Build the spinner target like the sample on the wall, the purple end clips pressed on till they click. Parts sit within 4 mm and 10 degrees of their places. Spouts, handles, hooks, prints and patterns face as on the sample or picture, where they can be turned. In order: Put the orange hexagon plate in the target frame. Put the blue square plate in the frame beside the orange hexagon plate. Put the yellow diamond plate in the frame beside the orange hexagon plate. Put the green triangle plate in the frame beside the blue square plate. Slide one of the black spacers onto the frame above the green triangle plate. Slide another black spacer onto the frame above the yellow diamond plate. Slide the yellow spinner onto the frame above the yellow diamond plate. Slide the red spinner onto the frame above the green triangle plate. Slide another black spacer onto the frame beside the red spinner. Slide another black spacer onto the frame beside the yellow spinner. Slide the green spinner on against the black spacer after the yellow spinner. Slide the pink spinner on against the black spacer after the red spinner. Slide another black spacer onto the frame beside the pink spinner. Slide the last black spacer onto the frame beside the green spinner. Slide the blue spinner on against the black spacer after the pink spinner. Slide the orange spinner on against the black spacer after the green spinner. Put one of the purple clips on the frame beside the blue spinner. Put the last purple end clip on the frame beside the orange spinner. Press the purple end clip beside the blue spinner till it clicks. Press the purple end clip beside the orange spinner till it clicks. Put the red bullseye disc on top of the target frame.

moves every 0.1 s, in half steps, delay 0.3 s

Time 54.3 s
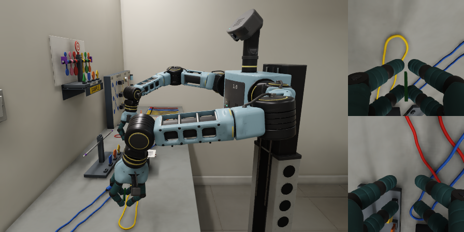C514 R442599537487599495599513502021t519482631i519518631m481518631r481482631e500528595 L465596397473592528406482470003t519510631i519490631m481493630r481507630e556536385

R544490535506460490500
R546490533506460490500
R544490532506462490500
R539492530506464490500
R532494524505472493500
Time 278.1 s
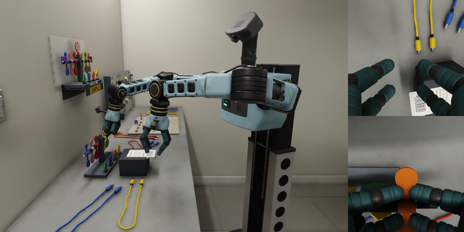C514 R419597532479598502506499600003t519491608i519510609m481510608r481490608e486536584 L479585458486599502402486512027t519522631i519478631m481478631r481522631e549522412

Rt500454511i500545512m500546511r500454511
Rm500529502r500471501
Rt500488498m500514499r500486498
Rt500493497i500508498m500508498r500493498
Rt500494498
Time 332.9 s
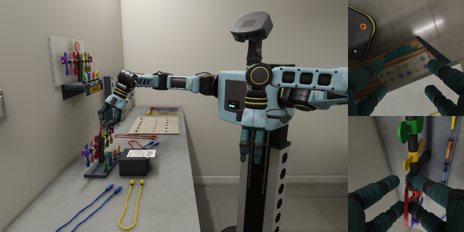C514 R422574505455586475589542485014t519485631i519515631m481508630r481493630e479537588 L553571411497600494460493409050t519533631i519467631m481467631r481533631e630521404

R486496503500494471500
R486496501504496471500
R487496499506496472500
R487496495511496475500
R488496492515496476500
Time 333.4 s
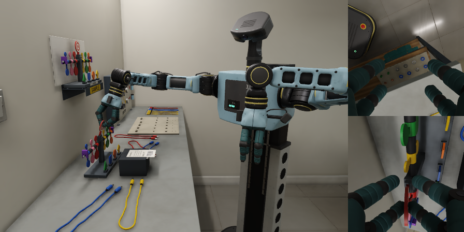C514 R420574506471592474596527488014t519485631i519515631m481508630r481494630e478536583 L553571411497600494460493409050t519533631i519467631m481467631r481533631e630521404

R492496490518498480500
R496496489519498484500
R498498490518500490500
R499498494515500493500
hold
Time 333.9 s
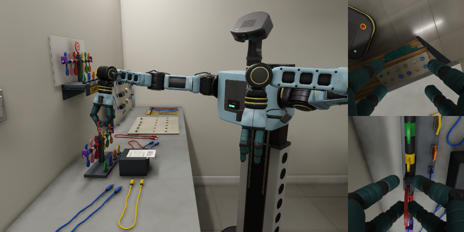C514 R417574504489598484599510492014t519485631i519515631m481508630r481494630e474534569 L553571411497600494460493409050t519533631i519467631m481467631r481533631e630521404

R502498500
hold
R502498500500500500500
hold
hold
Rm500496498r500502498
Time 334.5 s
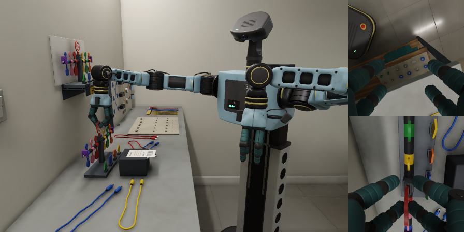C514 R417574503493599491600507493014t519485631i519515631m481508630r481494630e473533563 L553570411497600494460493409050t519533631i519467631m481467631r481533631e630521404

Rm500498499r500501499
Rm500499500r500501500
Rt500497500i500503500m500502500r500499500
Rt500495500i500505500m500504500r500497500
Rt500488500i500512500m500516500r500483500
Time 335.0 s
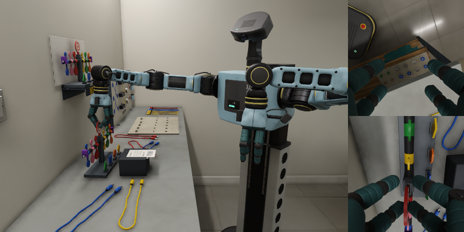C514 R417574503493599491600507493014t519485631i519515631m481509631r481492631e473533563 L553571411497600494460493409050t519533631i519467631m481467631r481533631e630521404

Rt500478500i500522500m500527500r500471500
Rt500483500i500518500
R502500502
hold
hold
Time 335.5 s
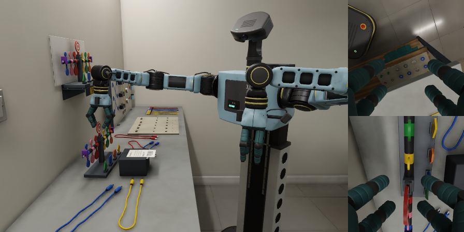C514 R417574503493599491600507493052t519465631i519533631m481531631r481469632e473533563 L553571411497600494460493409050t519533631i519467631m481467631r481533631e630521404

hold
Ri500501500
hold
hold
R502496502
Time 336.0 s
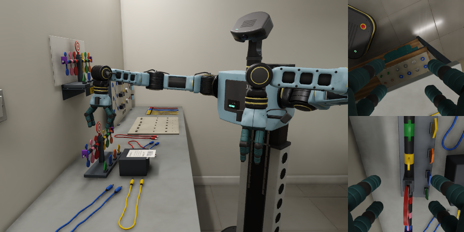C514 R417574503493599491600507493059t519463631i519537631m481537631r481462631e473533563 L553571411497600494460493409050t519533631i519467631m481467631r481533631e630521404

R503492503
R503484505
R504476509
R503464514
R504454520
